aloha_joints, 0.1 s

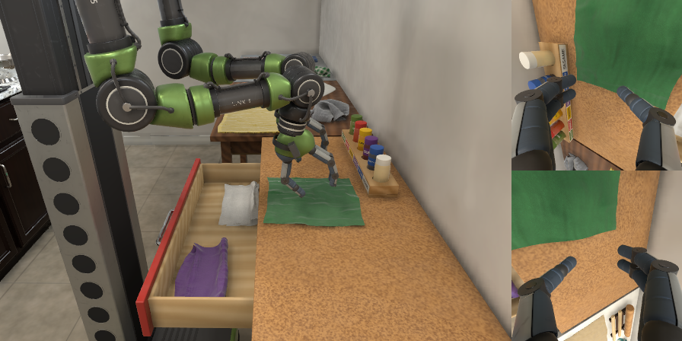R joints -20 0 95 4 -107 21, 478 -86 943, 46 -1 -89, 89 0 46, 60, tips 0 -39 145, 12 38 147, -12 38 147. L joints -18 -1 96 4 -107 19, 477 112 941, 46 0 -89, -89 -1 -46, 60, tips 0 39 145, 12 -38 147, -12 -38 146. Torso joints 815. Base. Camera 399 -857 1369, -7 89 -45, 100 7 -2
[-0.314, -0.019, 1.678, 0.072, -1.871, 0.333, 0.47, 0.000, 0.039, 0.145, 0.012, -0.038, 0.147, -0.012, -0.038, 0.146, -0.347, -0.007, 1.667, 0.078, -1.868, 0.364, 0.47, 0.000, -0.039, 0.145, 0.012, 0.038, 0.147, -0.012, 0.038, 0.147, 0.815, 0.000, 0.000, 0.000]

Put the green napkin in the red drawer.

[-0.325, -0.010, 1.667, 0.070, -1.872, 0.339, 0.48, 0.000, 0.039, 0.145, 0.012, -0.038, 0.146, -0.012, -0.038, 0.146, -0.331, -0.008, 1.665, 0.080, -1.866, 0.348, 0.48, 0.000, -0.040, 0.145, 0.012, 0.038, 0.147, -0.012, 0.038, 0.147, 0.815, -0.006, 0.022, 0.025]
